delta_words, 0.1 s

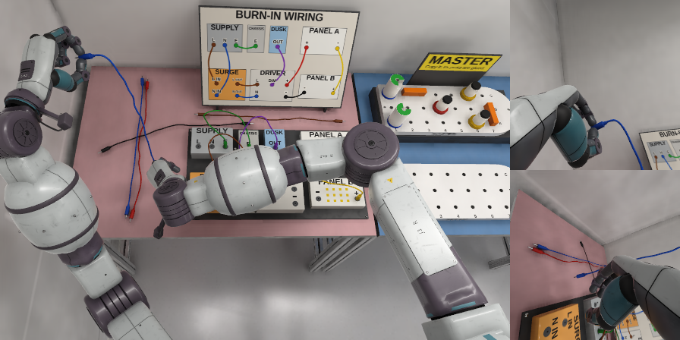R -144 1043 441, 33 87 37, -74 0 67, 33, tips 21 31 153, 34 85 155, 9 85 155. L -325 688 571, 34 66 67, 25 63 -74, 0, tips 24 -45 132, 27 -70 135, 9 -56 78. Base. Camera 1201, 7 91 41, 100 -7 0

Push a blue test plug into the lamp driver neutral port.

R right 0 open 1t500499500i500500500 L up 12 open 1t502490495i502511494m500500500 B500500500
